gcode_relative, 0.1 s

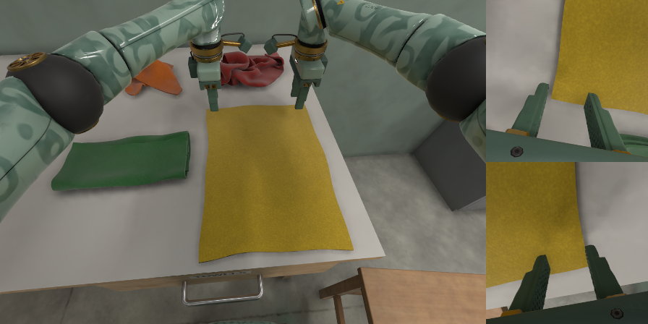R 683 -146 845, 0 0 -100, 100 8 0, 41. L 672 76 848, 0 0 -100, -100 -9 0, 41. Base. Head 0 54. Camera 201 0 1227, 58 0 -81, 0 -100 0

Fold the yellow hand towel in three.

T1 G91 G1 X-0.3 Y-0.1 Z-2.7
T2 G91 G1 X0.6 Y-0.1 Z-2.8
